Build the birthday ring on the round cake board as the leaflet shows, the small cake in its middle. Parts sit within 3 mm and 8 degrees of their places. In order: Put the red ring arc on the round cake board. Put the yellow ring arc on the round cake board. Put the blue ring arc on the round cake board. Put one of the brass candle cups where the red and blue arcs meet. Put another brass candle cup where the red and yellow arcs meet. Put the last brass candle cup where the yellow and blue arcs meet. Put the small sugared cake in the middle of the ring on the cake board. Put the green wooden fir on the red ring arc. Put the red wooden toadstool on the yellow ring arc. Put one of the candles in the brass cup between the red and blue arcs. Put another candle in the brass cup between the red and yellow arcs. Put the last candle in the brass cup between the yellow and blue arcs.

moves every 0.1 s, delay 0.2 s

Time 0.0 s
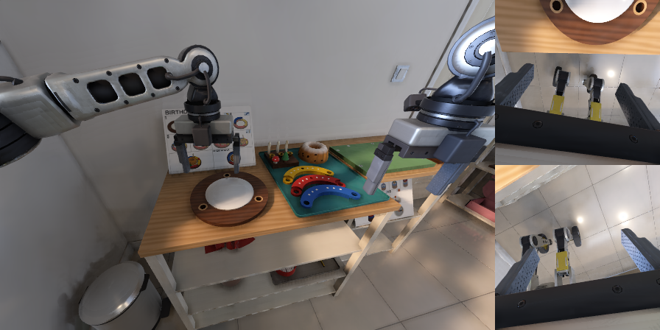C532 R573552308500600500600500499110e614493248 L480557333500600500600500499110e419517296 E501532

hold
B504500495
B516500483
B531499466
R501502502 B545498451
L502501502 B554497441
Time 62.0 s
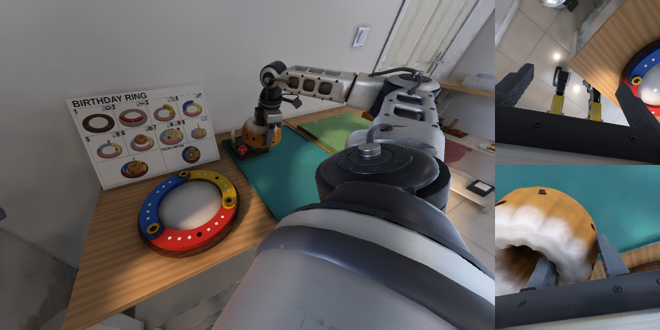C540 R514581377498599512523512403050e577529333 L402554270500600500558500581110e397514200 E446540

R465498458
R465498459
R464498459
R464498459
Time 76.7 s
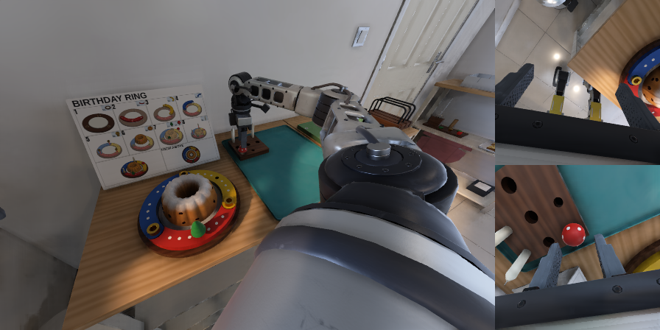C540 R497591390500600500523500403045e553539345 L402554270500600500558500581110e397514200 E446540

R499500500
R499502500e501495500
R499512499e500499500
R499522499
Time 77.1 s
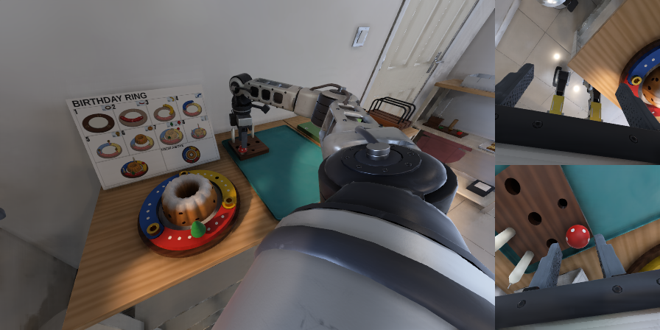C540 R496592390500600500523500403045e553538345 L402554270500600500558500581110e397514200 E446540

R499524500
R500518501
R500510500
hold
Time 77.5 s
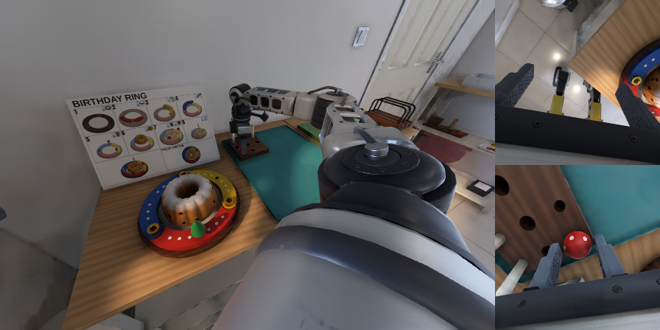C540 R496600390500600500523500403045e552540345 L402554270500600500558500581110e397514200 E446540

hold
R501500500500500500486
hold
hold
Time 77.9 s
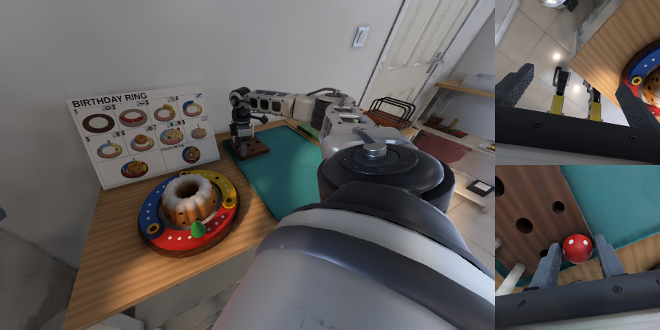C540 R496601390500600500523500403036e552541345 L402554270500600500558500581110e397514200 E446540

hold
R500500500500500500495
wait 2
R500488500
R498476497
R492471485
R485474472
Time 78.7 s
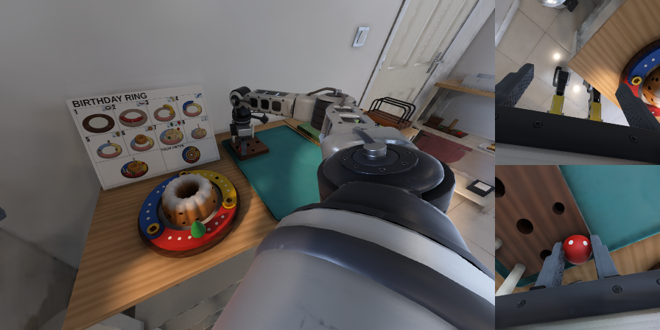C540 R496598390500600500523500403035e553539345 L402554270500600500558500581110e397514200 E446540

R479483462
R476493456
R475499453
R475501454
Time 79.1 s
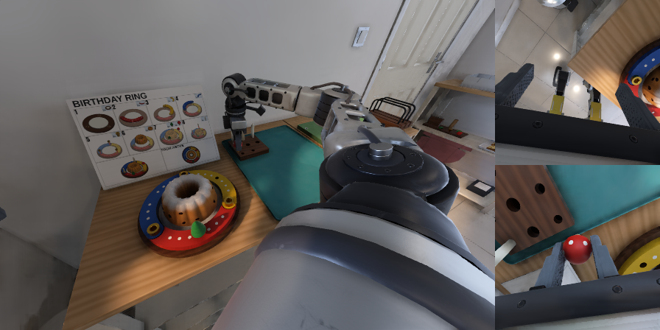C540 R489589377500600501523501403035e553538345 L402554270500600500558500581110e397514200 E446540

R476503456
R478506459
R484509469
R490511481e494502501
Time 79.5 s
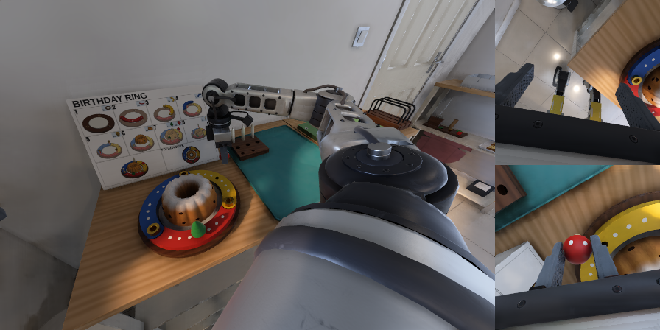C540 R478590356500600501523501403035e549540346 L402554270500600500558500581110e397514200 E446540

R495508491e497498501
Re499500500
hold
hold
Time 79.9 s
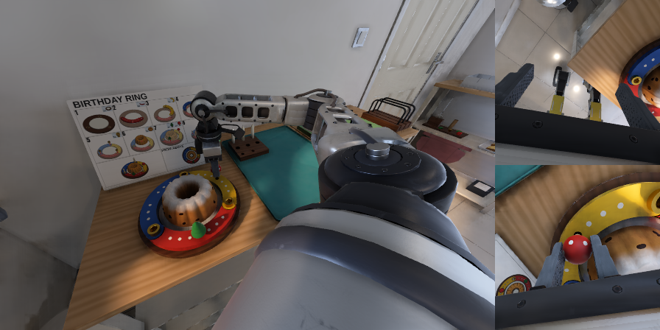C540 R475593350500600500523500403035e547541346 L402554270500600500558500581110e397514200 E446540

hold
R500502501
R501504501
R501506500
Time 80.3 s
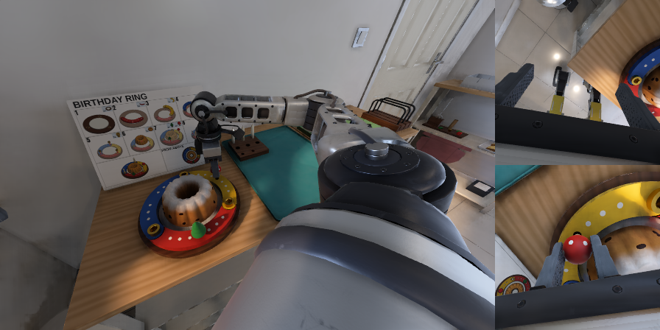C540 R475594350500600500523500403035e547542346 L402555270500600500558500581110e397514200 E446540

R500505500
R500505500
R500506500
R500506500
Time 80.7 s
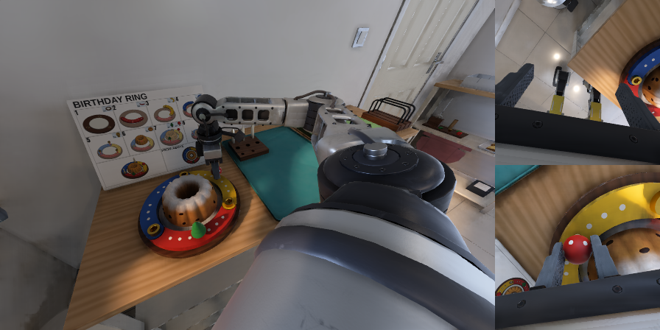C540 R475596351500600500523500403035e547542346 L402555270500600500558500581110e397514200 E446540

R500505500
R500505500
R500505500
R500504500
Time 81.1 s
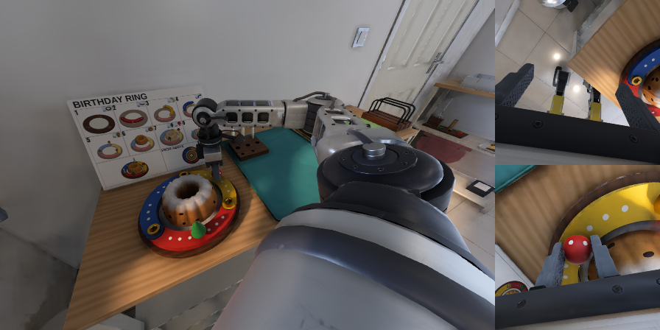C540 R475598351500600500523500403035e547543346 L402555270500600500558500581110e397514200 E446540

R500501500500500500514
R500501500500500500510
hold
hold
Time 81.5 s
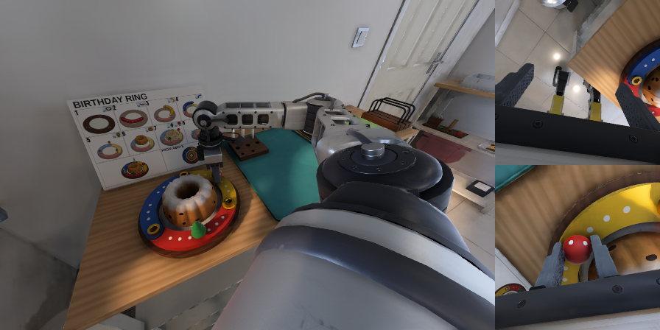C540 R475600351500600500523500403045e547543346 L402555270500600500558500581110e397514200 E446540

hold
hold
R500488500
R500476502500501501500
R501467511500506502500
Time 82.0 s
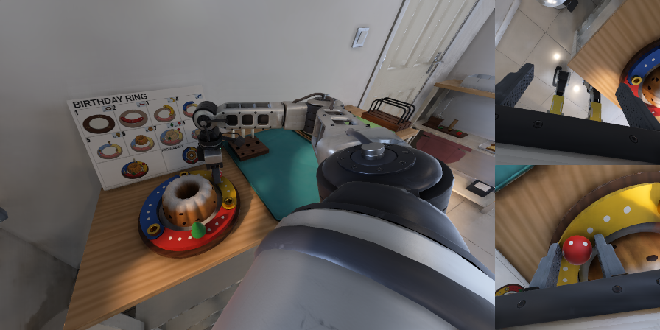C540 R475598350500600500523500403045e547543346 L402555270500600500558500581110e397514200 E446540

R504465523499511503500
R505471536499517505500
R506480544500522506483
R507488549500524506500
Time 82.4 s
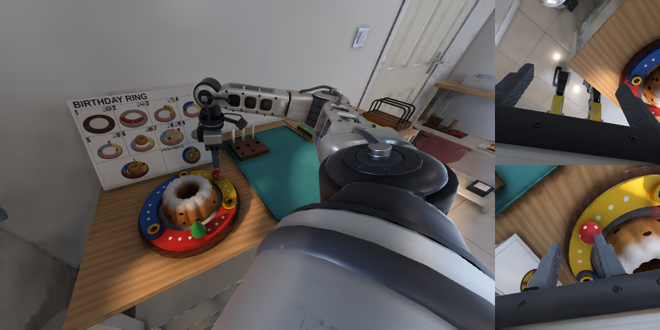C540 R477583362494600500503500400042e549539346 L402555270500600500558500581110e397514200 E446540

R507492551501524507500
R507496551502525507500
R507498551503525507500
R507499551503524506500
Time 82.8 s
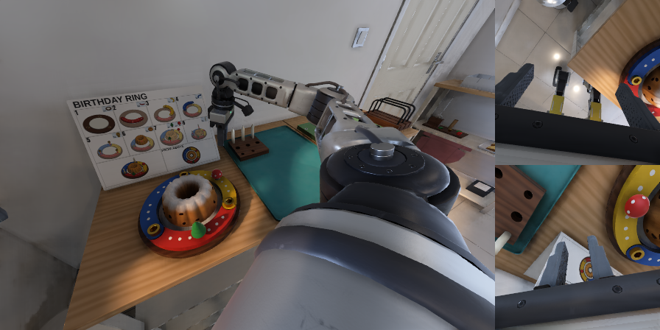C540 R480580384485599505467500406028e550538346 L402555270500600500558500581110e397514200 E446540

R507500550504523506500
R507502548505523505500
R506503545505521505500
R505506535504516504500
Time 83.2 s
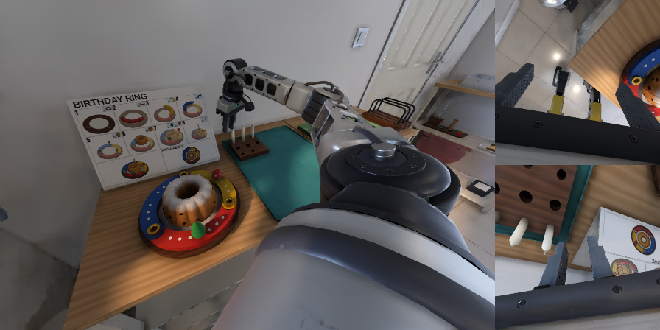C540 R483580405480597516437500422028e546539347 L402555270500600500558500581110e397514200 E446540

R503508523503511502500
R501506511
hold
hold
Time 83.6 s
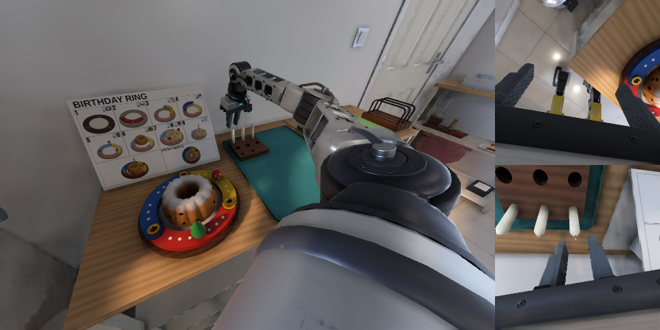C540 R484583413480596521427500431028e542539347 L402555270500600500558500581110e397514200 E446540

hold
R500510500
R500520499
R500526499e503505499
R500525500e502505499
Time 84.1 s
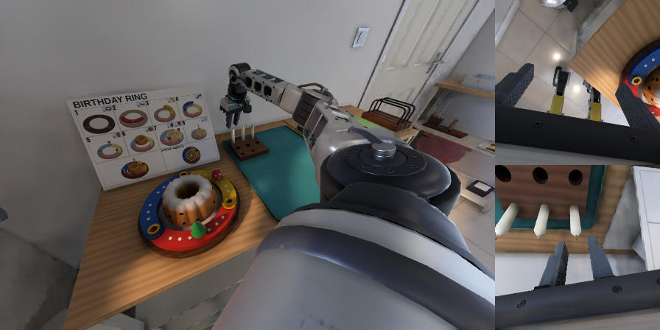C540 R484587413480596521427500431028e542541347 L402555270500600500558500581110e397514200 E446540

R500520500e500504500
R500515500
R500507500
hold
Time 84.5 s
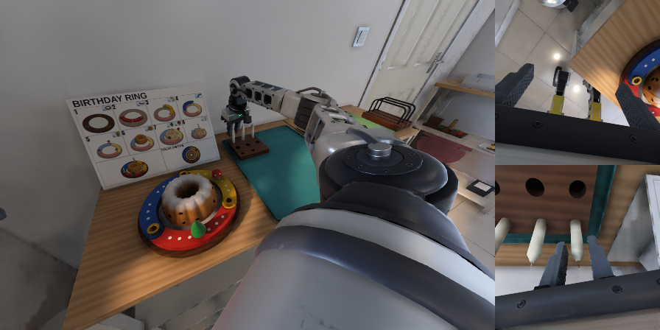C540 R484595413480596521427500431028e543542347 L402554270500600500558500581110e397514200 E446540

hold
R500500500500500500482
hold
hold
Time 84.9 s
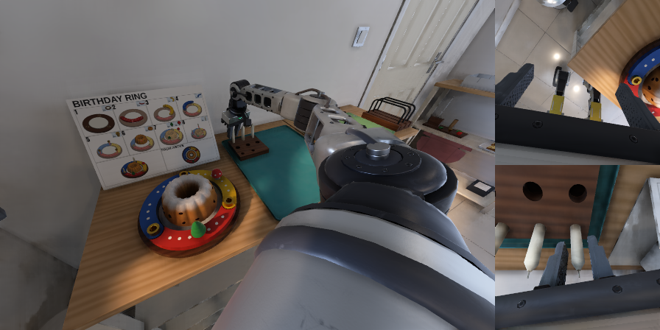C540 R484596413480596521427500431025e543542347 L402554270500600500558500581110e397514200 E446540

hold
hold
R500500500500500500494
hold
R500500500500500500504
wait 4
R500487500
R499473498
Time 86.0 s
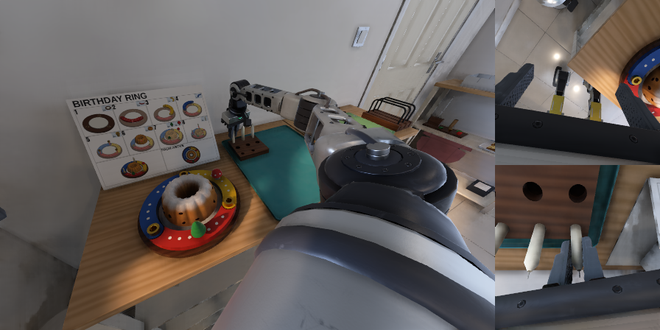C540 R484596413480596521427500431014e543542347 L402554270500600500558500581110e397514200 E446540

R495465487
R489465473
R484472461
R482481453
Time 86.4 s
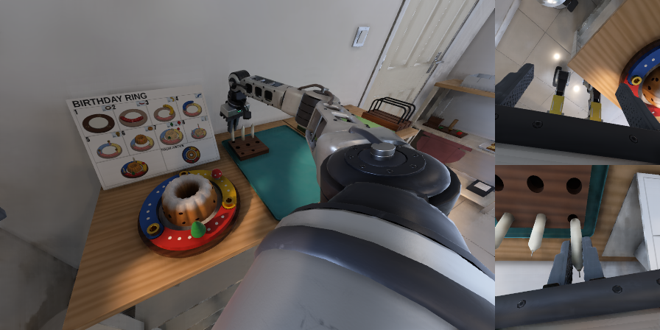C540 R483585409480596522427500431014e546538347 L402554270500600500558500581110e397514200 E446540

R481488450
R480492448
R479494448
R479494447
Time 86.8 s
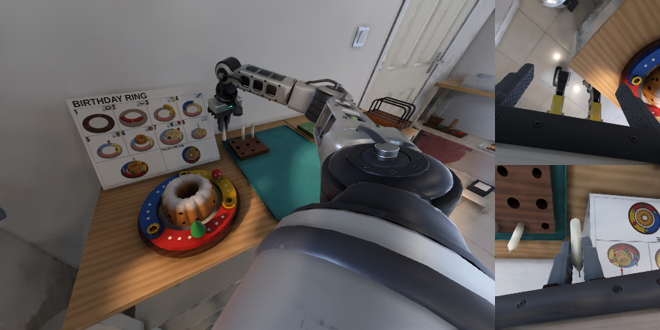C540 R475576389480595522427501431014e550537346 L402554270500600500558500581110e397514200 E446540

R479494447
R479495448
R479495448
R479495448e479497504
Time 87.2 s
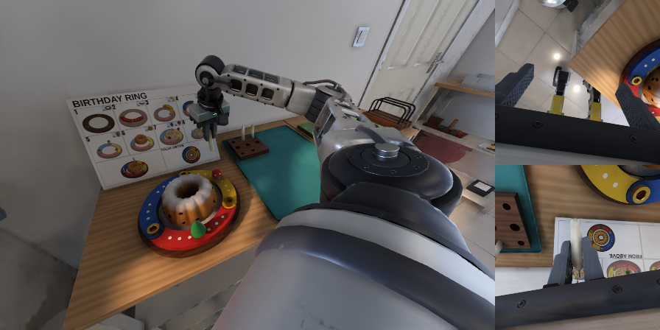C540 R466574367480595522427501431014e546538347 L402554270500600500558500581110e397514200 E446540

R480494448e472499503
R480494448e469501503
R480495448
R479495449500500500500
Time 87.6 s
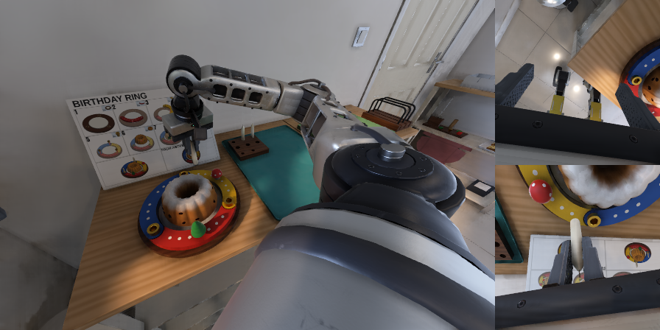C540 R458571345480595522427500431014e535538348 L402554270500600500558500581110e397514200 E446540

R479496450
R481499451e459490494
R482504452e462488493
R483509455e463487491
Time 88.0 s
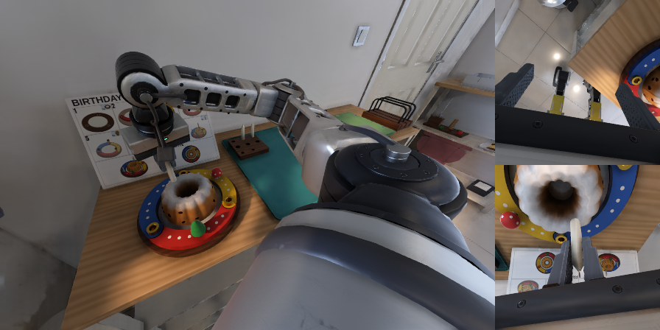C540 R448569320480595522427501431014e517536347 L402554270500600500558500581110e397514200 E446540

R486520464e470498490
R489527474e480508493
R495530486
R498525495
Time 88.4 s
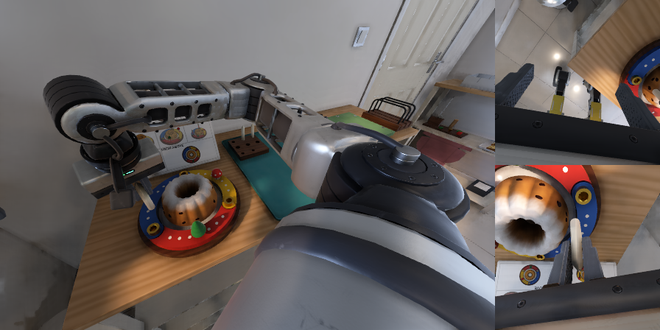C540 R442577304480596522427501431014e503535343 L402554270500600500558500581110e397514200 E446540

R500515500
hold
hold
hold
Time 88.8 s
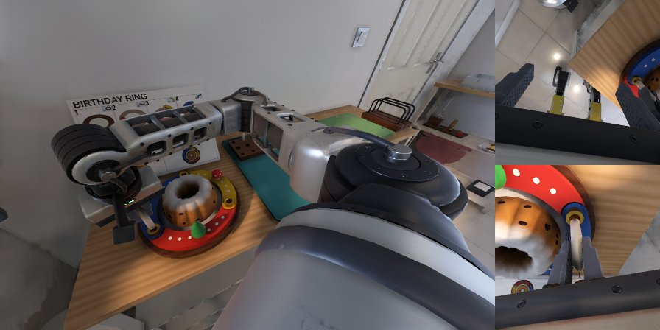C540 R441585303480596522427500431014e503539342 L402555270500600500558500581110e397514200 E446540

R500501500
R500503500
R500505500
R500505500
R500505500
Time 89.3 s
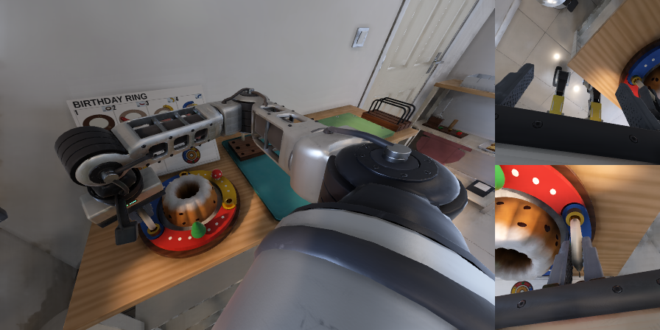C540 R441586303480596522427500431014e503539342 L402555270500600500558500581110e397514200 E446540

R500506500
R500506500
R500505500
R500505500
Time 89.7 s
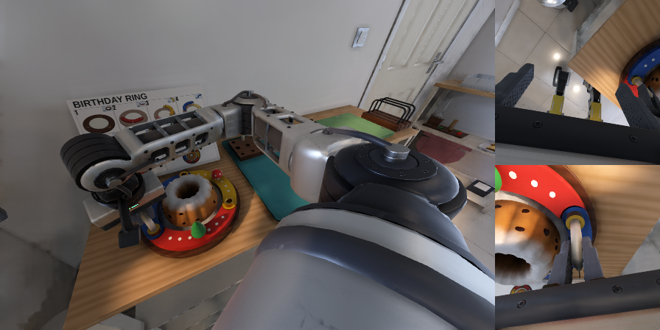C540 R441588303480596522427500431014e503541342 L402555270500600500558500581110e397514200 E446540

R500505500
R500505500
R500505500
R500504500
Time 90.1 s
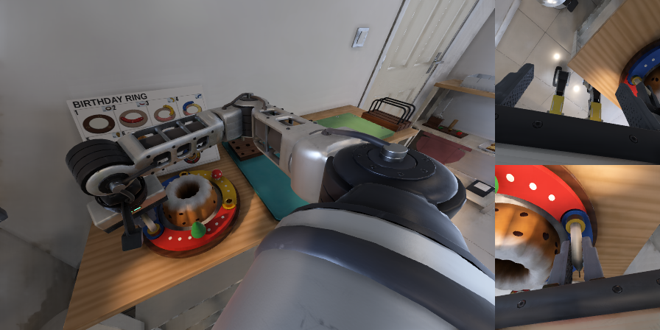C540 R441590303480595522427500431014e503542342 L402555270500600500558500581110e397514200 E446540

hold
R500501500500500500515
R500501500500500500514
hold
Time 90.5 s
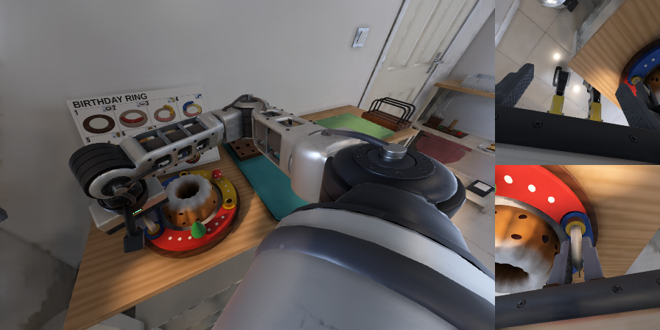C540 R441591303480596522427500431023e503542342 L402555270500600500558500581110e397514200 E446540

hold
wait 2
R500486500
R501473502
R505464509500502500500
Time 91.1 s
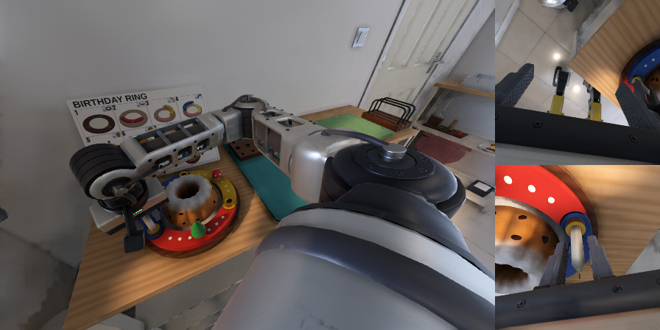C540 R441589303480596522427500431028e503541342 L402555270500600500558500581110e397514200 E446540

R510464520499505500500
R516474534499508500500
R521488545499510499500
R524496550499511499500
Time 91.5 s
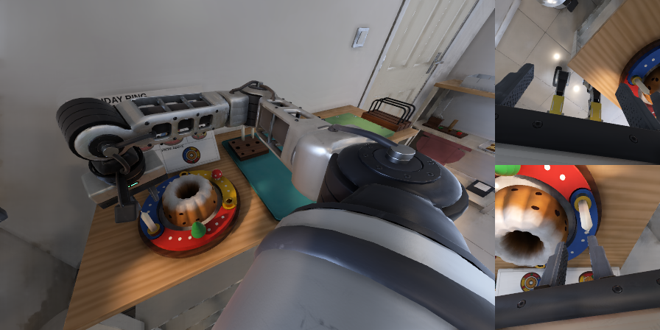C540 R445576312481596522423500437028e510535345 L402555270500600500558500581110e397514200 E446540

R524500551499512499500
R524502551499512499500
R524502551499512499500
R524502551500511499500
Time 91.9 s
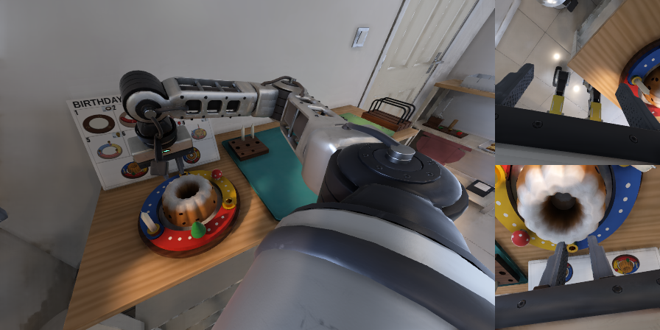C540 R457575336487596523412500453028e528535348 L402555270500600500558500581110e397514200 E446540

R524503551500511499500e531496499
R524503551499512500500
R524502551499512500500
R524502550499511499500
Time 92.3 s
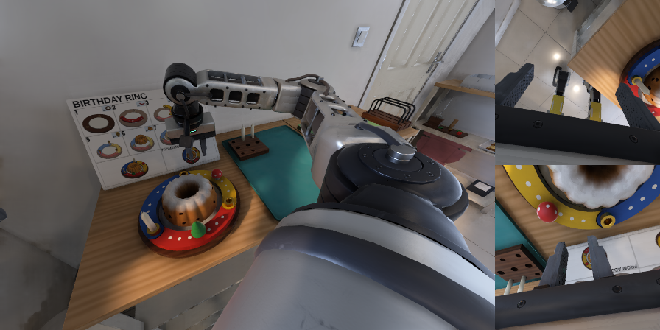C540 R467575358492597523405499469028e542533348 L402554270500600500558500581110e397514200 E446540

R525503550499511499500
R524503550499512500500
R524502551500512500500
R523502550500511500500
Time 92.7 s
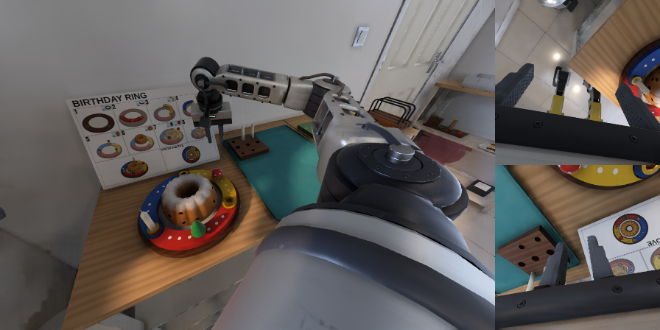C540 R477577377496597522401500483028e548534347 L402554270500600500558500581110e397514200 E446540

R524503550499511500500
R523504549499511500500
R522504547500511500500
R521505545500511500500
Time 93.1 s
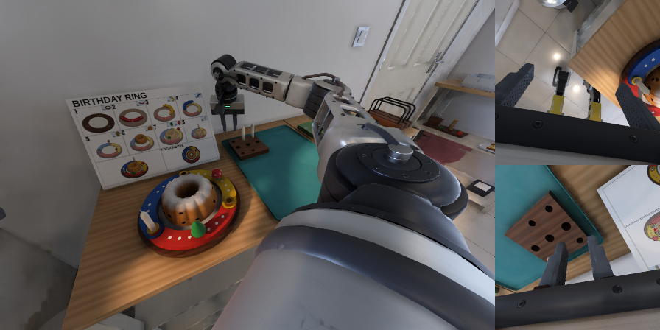C540 R488578401500598521400500502028e546534347 L402554270500600500558500581110e397514200 E446540

R519507542500510500500
R514509533500507499500
R509510522500505499500
R504506511
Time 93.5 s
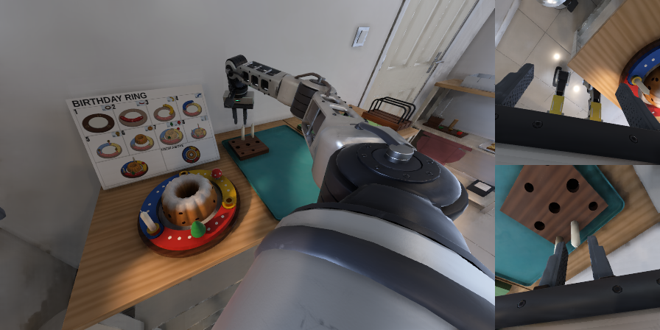C540 R496581417503598519401500515028e537534348 L402554270500600500558500581110e397514200 E446540

hold
hold
R499500500
R500502500
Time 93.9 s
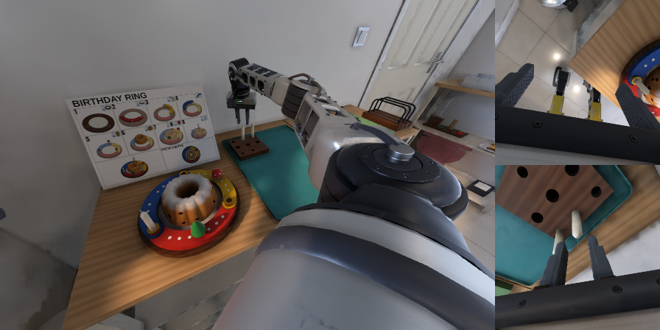C540 R496582419504598519401501516028e534535348 L402554270500600500558500581110e397514200 E446540

R499510500
R499518500
R499524500
R499524500
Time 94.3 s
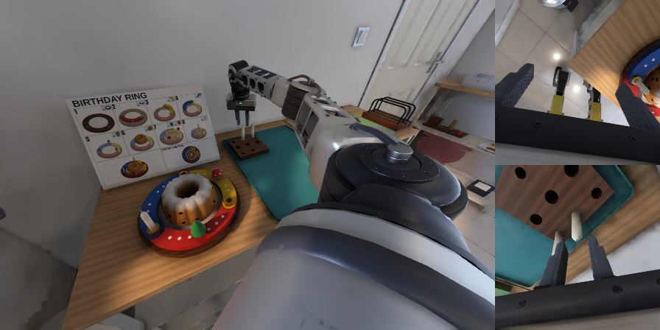C540 R496586419504598520401501516028e534536348 L402554270500600500558500581110e397514200 E446540

R499520500
R500514500500500501500
R500507499
hold
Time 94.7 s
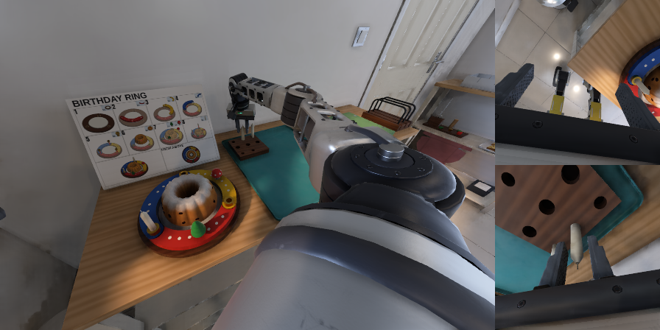C540 R496595419503598519401500516028e534539348 L402554270500600500558500581110e397514200 E446540

hold
hold
R500500501500500500482
hold
hold
